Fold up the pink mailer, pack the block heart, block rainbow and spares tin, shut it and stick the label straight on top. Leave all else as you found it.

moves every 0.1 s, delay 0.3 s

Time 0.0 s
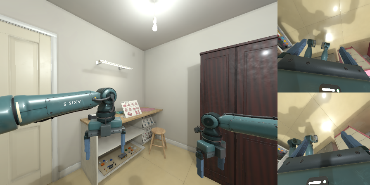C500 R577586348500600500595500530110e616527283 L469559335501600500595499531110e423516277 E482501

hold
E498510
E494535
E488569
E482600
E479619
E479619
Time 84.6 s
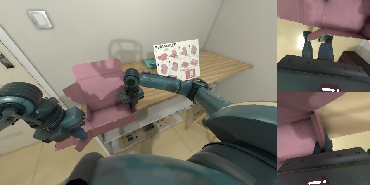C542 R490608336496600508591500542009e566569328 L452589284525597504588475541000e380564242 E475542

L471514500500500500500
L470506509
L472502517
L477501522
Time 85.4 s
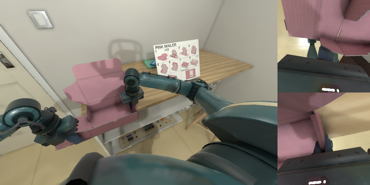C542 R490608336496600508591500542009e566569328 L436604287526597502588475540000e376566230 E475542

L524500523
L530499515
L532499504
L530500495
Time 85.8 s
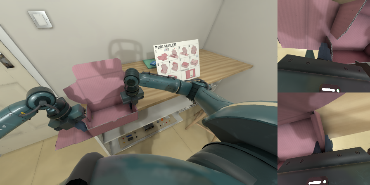C542 R490608336496600508591500542009e566569328 L439604302526597502588476540000e381567240 E475542

L526500489
L519500488
L502500499
L484501511
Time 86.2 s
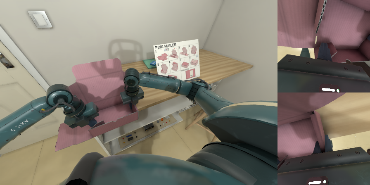C542 R490608336496600508590500543009e566569328 L451604303525597502588476540000e386568249 E475542

L471500513
L467500505
L467500495
L471500488
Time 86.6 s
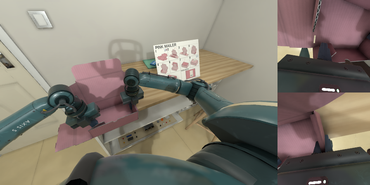C542 R490608336496600508590500543009e566569328 L450604304526597502588476540000e387569250 E475542

L482500490
hold
hold
hold
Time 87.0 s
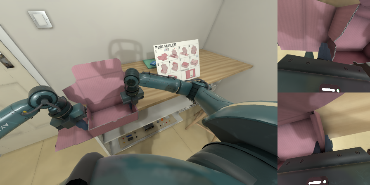C542 R490608336496600508591500542009e566569328 L438604302526597503588475541000e381567242 E475542

hold
hold
L492501486503493497540
L483501471506487493540
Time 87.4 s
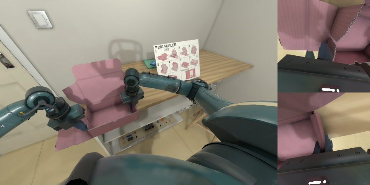C542 R490608336496600508591500542009e566569328 L437604301526597502588475540000e380566240 E475542

L478501463507484492540
L479501464507484492539
L480504464507485491500
L480508464506487491500
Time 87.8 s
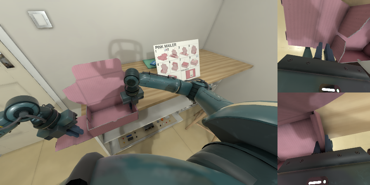C542 R490608336496600508591500542009e566569328 L433604295529595509583470547011e376566229 E475542

L481518465505491490500
L482529469503495488500
L484537481503498489500
L485540494503499492500
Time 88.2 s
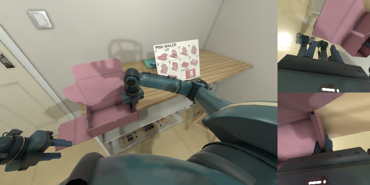C542 R490608336496600508591500542009e566569328 L425606280537589526566455560047e371558199 E475542

L487538502503500494500
L488532507502500495500
L488521517502500495500
L489507525502500496500
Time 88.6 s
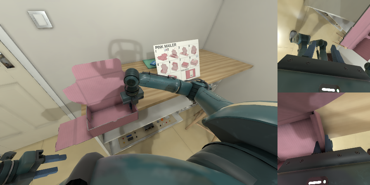C542 R490608336496600508591500542009e566569328 L418622271549581533555442560050e373551185 E475542

L495488520502500497500
L502472510501500498500
L507464504501500497500
L510463504502500497500
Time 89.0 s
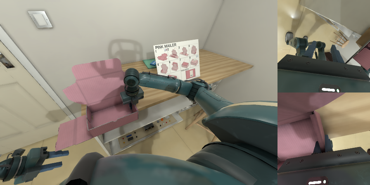C542 R490608336496600508591500542009e566569328 L413629278554576535551437558050e373560190 E475542

L513464506502500496500
L514466508502501496500
L516467510502501498500
L517469512503502500500
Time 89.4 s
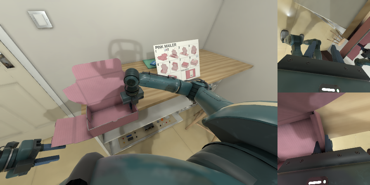C542 R490608336496600508590500543009e566569328 L416614281558573537548433556050e373556190 E475542

L517472517505505502500e497503518
L517476522506507503500e497508525
L517480526508508504500e499513530
L518483528509509504500e501517533
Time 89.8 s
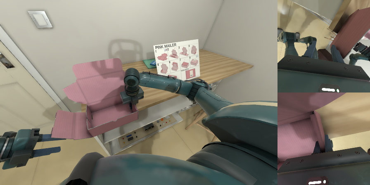C542 R490608336496600508591500542009e566569328 L423600286560570538548430552050e372555192 E475542

L520486529508509504500
L521490529507508504500
L523495529504505504500
L523499527501502504500
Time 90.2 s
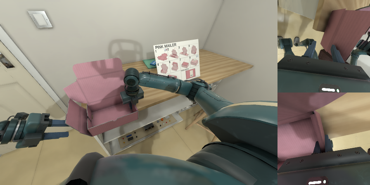C542 R490608336496600508591500541009e566569328 L429593295561570538557428540050e371560204 E475542

L518502523498500508500
L512504519495499512500
L507506513493499515500
L502508508492499517500
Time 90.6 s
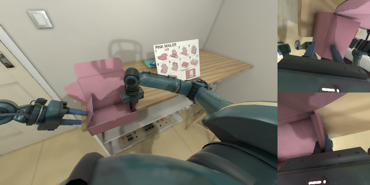C542 R490608336497600508591500541009e566568328 L438590307560571537564430530050e374565220 E475542

L501509504492500518500
L501511503492500518500
L501512501492499518500
L500513500492499518500
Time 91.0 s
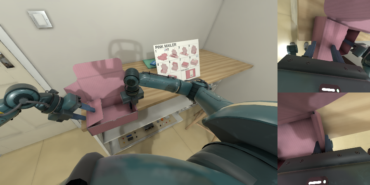C542 R490608336497600509591500541009e566568328 L441592313541586529578450537050e377563236 E475542

R500500499 L500513500491500519500
L500513500492500518500
L499516499493500515500
L498518499494500512500
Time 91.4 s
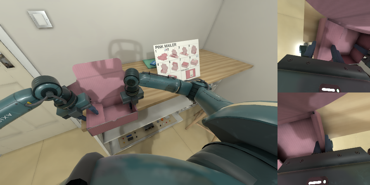C542 R490608336496600509591500541009e566569328 L442597313517597518588477541050e382559248 E475542

L498513499496500508500
L499506499
hold
hold
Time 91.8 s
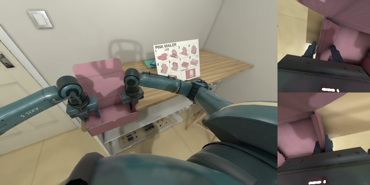C542 R490608336496600509591500542009e566569328 L442603313497600508591499542050e388557258 E475542

L498503499500500500476
L495505498
L493506497
L493506497
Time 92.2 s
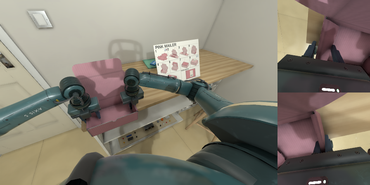C542 R490608336496600509591500542009e566569328 L441604313496600508590500543050e389558259 E475542

L493506497
L492508496499500501497
L492508496
L492508496498500502490
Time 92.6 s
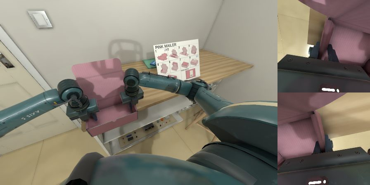C542 R490608336496600509591500542009e565569328 L440605313497600509591499542027e388558257 E475542

L492508497498499502490
L493508497498499503503
hold
L496506498498500503500
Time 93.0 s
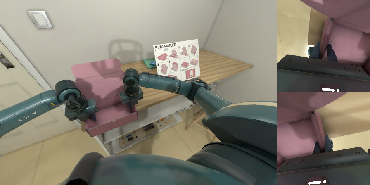C542 R489608336496600509591500542009e565569328 L439605312499600510591497542022e387559256 E475542

hold
hold
L496501498499500502473
L496497498
hold
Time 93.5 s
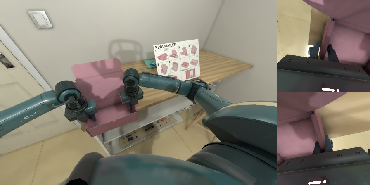C542 R489608336496600509591500542009e565569328 L439606312498600509591498542027e387559255 E475542

L496498499
hold
hold
hold
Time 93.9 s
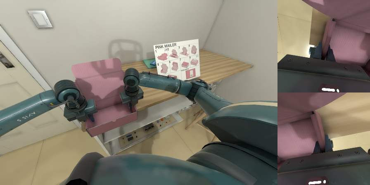C542 R489608336496600508591500542009e565569328 L438605311497600509591499542009e387558255 E475542

L499503500500500500507
L499506500
L498509500
L498511500
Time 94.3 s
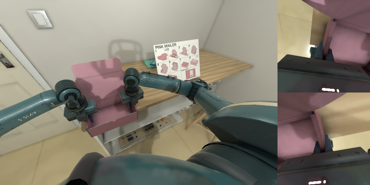C542 R489608336496600508591500542009e565569328 L438605311496600508591500542009e387558256 E475542

L498512500499499500507
hold
hold
hold
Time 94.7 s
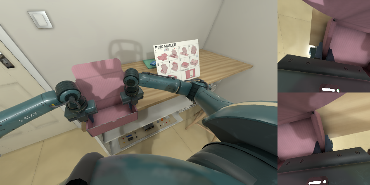C542 R490608336496600509591500542009e565569328 L438606312497600509591499542010e387559256 E475542

R497500510 L494507509499500500490
R492500520 L490506518
R489500525 L487505524
R490500524 L487504523
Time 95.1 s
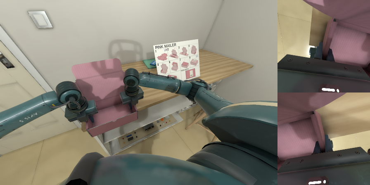C542 R489608336496600509591500542009e565569328 L438607312497600509591499542010e387559256 E475542

R490499524 L487503523
R490499524 L488502523
R490499525 L488501524
R491499523 L488500522
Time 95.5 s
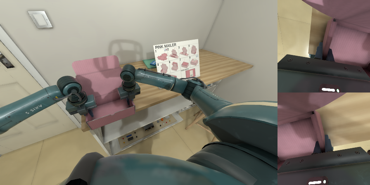C542 R485608345496600508591500542009e561568329 L434607321497600509591499542009e389558258 E475542

R494499515 L492500514
L496500505500499501500
hold
hold
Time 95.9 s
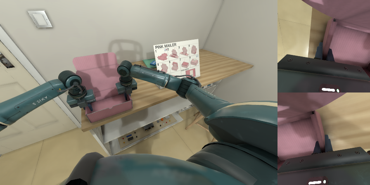C542 R481608354497600508591500542009e555566331 L429606330497600508591499542009e392556262 E475542

L498500500500500501513
hold
hold
hold
L500490501
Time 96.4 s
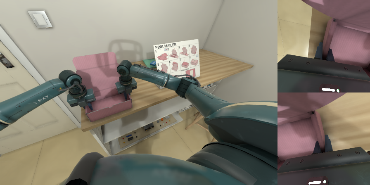C542 R481608355497600508591499542009e554566331 L429606331497600508591500542013e393556263 E475542

L500473501
L501462500499500501500
L502463499497500503500
L502470499495500506500
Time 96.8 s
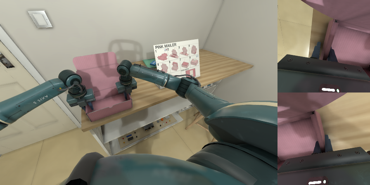C542 R481608355497600508591499542009e554566331 L429605331496600508591500542022e393555263 E475542

L503478499493500509500
L502487499493500509500e515483514
L501494499
L500499500499500502500
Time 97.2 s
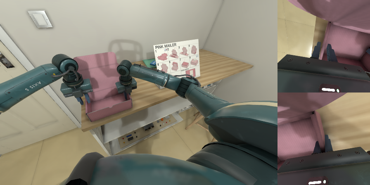C542 R481608355497600508591499542009e554566331 L429590331492600504591506542022e394547266 E475542

L500501500
L500500500
R500500500 L500501500500500500478
L500503500e498497498
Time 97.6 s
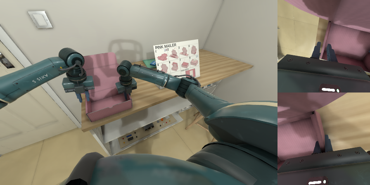C542 R481608355497600508591499542009e554566331 L430587330484599498590516541022e398543270 E475542

L500505500e499494500
Re501497501 L500504500e499495499
L500506500e499499499
L500510500e499501499
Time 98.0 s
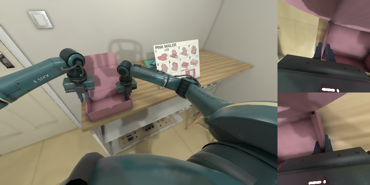C542 R481608355497600508591499542009e554566331 L430588330483599498590516541009e398542270 E475542

L500514500e500506500
L500513500
L500512500
hold
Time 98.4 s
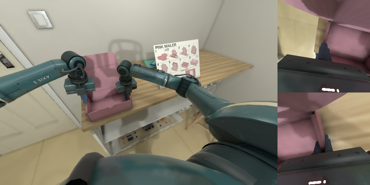C542 R481608355497600508591499542009e554565331 L430591330483599498590516541000e398541270 E475542

L499503500
L499489500
L496481500503499496500
L490482499507499490500
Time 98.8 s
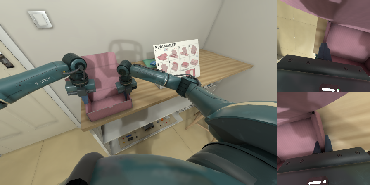C542 R481608355497600509591499542009e554565331 L430591331483599498590516541000e398542270 E475542

L483491498510499486500
L481495499511499485500
L481495499511499484500
L482495500511499484500
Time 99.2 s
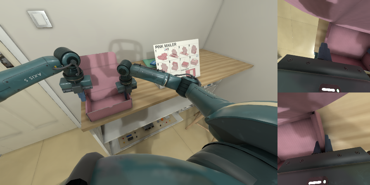C542 R481607355497600508591500542009e554565331 L429586330487599501590511542000e394540266 E475542

L482495499511499484500e480517469
L481495499511499484500e483517470
L481495499511499484500e485515470
L481494499511499484500
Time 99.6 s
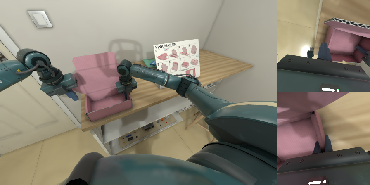C542 R481607355497600508591499542009e554565331 L420584330512597519588481543000e383545253 E475542

L481493499511499485500
L480493499511499484500
L481494508509500485500
L481493525508500486500
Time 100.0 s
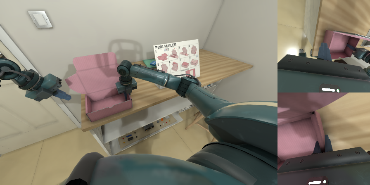C542 R481608355497600508591499542009e554565331 L412581329533588534580454539000e376552240 E475542

L487493538506500489500
L494494541505499490500
L508495536505498493500
L524497526504498496500
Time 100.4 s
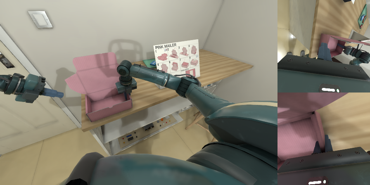C542 R481608355497600508591499542009e555565331 L404578334551573546568433531000e375556236 E475542

L528498509505495500500
L521499488507491505500
L516499474507489510500
L520498472504490513500
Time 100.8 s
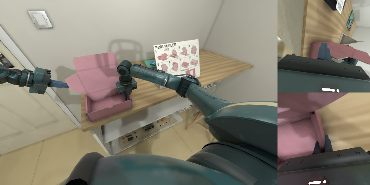C542 R481608355497600508591499542009e555565331 L406576348558563552559424527000e381558247 E475542

L524498479502492516500
L524499489501494517500
L522499497500495518500
L523499503500495518500
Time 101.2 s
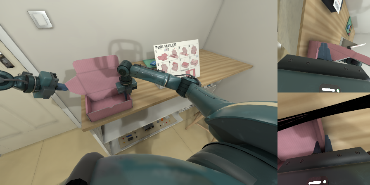C542 R481608355496600508590500543009e555565331 L415576341541565564564430530000e376558235 E475542

L524499507500496519500
L525500511500496519500
L521500516500497517500
L515500522499499514500
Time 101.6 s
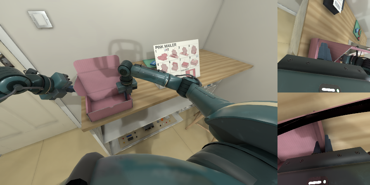C542 R481608355496600508590500543009e555565331 L424575338517572567577448536000e376554240 E475542

L508502527498500512500
L504502529497500510500
L503502524498500508500
L501500512
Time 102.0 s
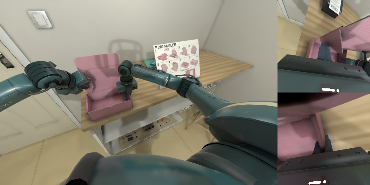C542 R481608355496600508591500541009e555565331 L431575344496574567586468540000e384550254 E475542

L499500495500500499500
L497499478501500492500
L494499469500501489500
L487499468497502489500
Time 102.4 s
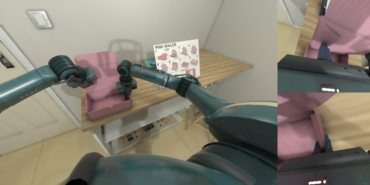C542 R481608355497600508591500541009e554565331 L432576353488575565589479541000e391547262 E475542

L480500474492504491500
L474500480488505494500
L472500483486504497500
L472500485484504500500
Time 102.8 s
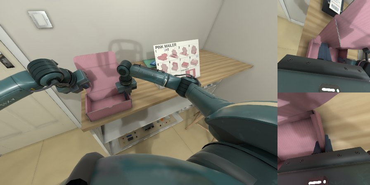C542 R481608355497600508591499542009e554565331 L430575342498576565586468540000e383549252 E475542

L479500488487503501500
L490499494494502501500
hold
hold
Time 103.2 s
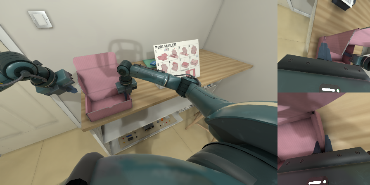C542 R481608355497600508591499542009e554565331 L419575335506587549587471541000e378547246 E475542

R500500500500500500513 L493504485498503499536
R500497500 L485508469495506498500
R500481500 L480510461494507498500
R500466500 L481510461495507497500
